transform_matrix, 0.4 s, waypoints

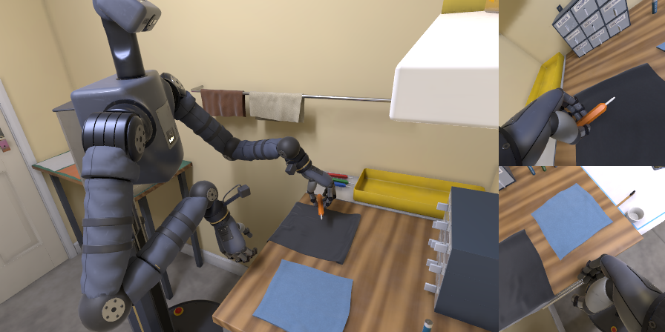R 328 -138 189, 40 60 -70, 14 -79 -60, 30, tips 14 24 124, 21 69 125, 4 70 125, -13 70 122, -28 71 109. L 566 19 200, 0 0 -100, -97 25 0, 13, tips 15 -33 124, 21 -61 125, 4 -60 125, -12 -59 122, -27 -58 109. Base. Camera 363 -815 768, -3 90 -44, 100 -1 -8
right matrix: 0.907 0.136 0.399 0.328 -0.144 -0.790 0.596 -0.138 0.397 -0.598 -0.696 0.189; gripper: 0.030; thumb: 0.014 0.024 0.124; index: 0.021 0.069 0.125; middle: 0.004 0.070 0.125; ring: -0.013 0.070 0.122; little: -0.028 0.071 0.109
left matrix: -0.252 -0.968 0.002 0.566 -0.968 0.252 0.001 0.019 -0.001 -0.002 -1.000 0.200; gripper: 0.013; thumb: 0.015 -0.033 0.124; index: 0.021 -0.061 0.125; middle: 0.004 -0.060 0.125; ring: -0.012 -0.059 0.122; little: -0.027 -0.058 0.109
base: 0.000 0.000 0.000

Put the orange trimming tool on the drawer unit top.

right matrix: 0.906 0.137 0.400 0.328 -0.144 -0.790 0.597 -0.138 0.397 -0.598 -0.696 0.190; thumb: 0.015 0.025 0.124; middle: 0.004 0.069 0.125; ring: -0.012 0.070 0.122
left matrix: -0.475 -0.880 -0.001 0.555 -0.880 0.475 -0.005 -0.004 0.004 -0.002 -1.000 0.196; gripper: 0.000; thumb: 0.014 -0.044 0.121; index: 0.021 -0.055 0.124; middle: 0.005 -0.056 0.124; ring: -0.012 -0.057 0.121
base: 0.000 0.000 -0.001
